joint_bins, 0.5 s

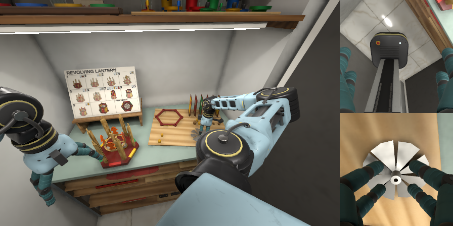R joints 78 118 -112 89 -84 58 47, 177 -653 864, 0 0 -100, -21 98 0, 32, tips 18 -24 131, 19 24 131, -19 24 131, -19 -24 131. L joints 99 2 -82 84 -81 99 -7, 404 -80 1114, 0 0 -100, 0 -100 0, 112, tips 19 66 131, 19 -66 131, -19 -66 131, -19 66 131. Torso joints 745. Base. Head -60 39. Camera 95 -77 1456, 39 -67 -63, -86 -50 0

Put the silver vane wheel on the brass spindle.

128 118 114 119 134 115 126 73 128 128 128 128 128 128 128 128 128 128 128 128 128 128 128 129 128 128 128 255 128 128 128 128 128 128 128 128 128 128 128 128 128 128 128 128 128 128
